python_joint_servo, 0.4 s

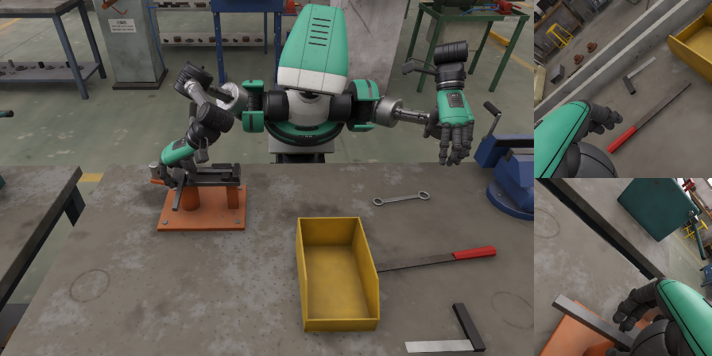R joints 162 36 -132 71 -88 115 -77, 596 -381 143, -10 -3 -99, -4 -100 3, 27, tips 15 26 125, 23 68 125, 6 68 125, -10 40 66, -21 39 60. L joints 121 46 -42 91 69 -116 33, 572 263 231, 0 0 -100, -100 0 0, 96, tips 15 12 123, 21 -106 124, 4 -106 125, -13 -107 122, -28 -104 102. Torso joints 70. Camera 1269 -168 707, -77 1 -64, 1 100 0
right.servo_j([2.828, 0.626, -2.297, 1.240, -1.534, 1.998, -1.343])
right.gripper.move(0.027)
right.move_thumb(0.015, 0.026, 0.125)
right.move_index(0.023, 0.068, 0.125)
right.move_middle(0.006, 0.068, 0.125)
right.move_ring(-0.010, 0.040, 0.066)
right.move_little(-0.021, 0.039, 0.060)
left.servo_j([2.110, 0.795, -0.731, 1.594, 1.200, -2.016, 0.568])
left.gripper.move(0.096)
left.move_thumb(0.015, 0.012, 0.123)
left.move_index(0.021, -0.106, 0.124)
left.move_middle(0.004, -0.106, 0.125)
left.move_ring(-0.013, -0.107, 0.122)
left.move_little(-0.028, -0.104, 0.102)
torso.move(0.070)

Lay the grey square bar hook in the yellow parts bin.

right.servo_j([2.829, 0.627, -2.297, 1.241, -1.534, 1.998, -1.342])
right.gripper.move(0.019)
right.move_thumb(0.015, 0.032, 0.125)
right.move_index(0.023, 0.063, 0.125)
right.move_middle(0.006, 0.063, 0.125)
right.move_ring(-0.010, 0.041, 0.066)
